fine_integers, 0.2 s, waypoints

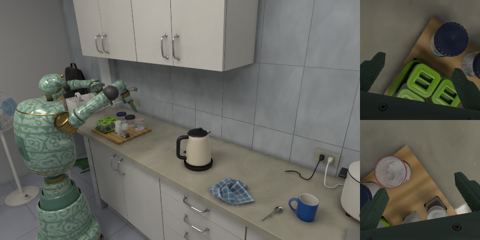R 597 -203 230, 36 -17 -92, -41 -91 1, 98. L 568 148 217, 41 14 -90, 34 -94 1, 98. Base. Camera -429 -1645 818, 68 64 -37, 68 -74 -3
59654,-20289,23010,29257,-6204,6007,9826,56773,14813,21682,-29546,-5298,-6694,9832,0,0,0

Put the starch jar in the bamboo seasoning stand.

59614,-20340,23004,29248,-6207,6009,9826,56733,14777,21727,-29541,-5294,-6705,9832,-3,1,-2
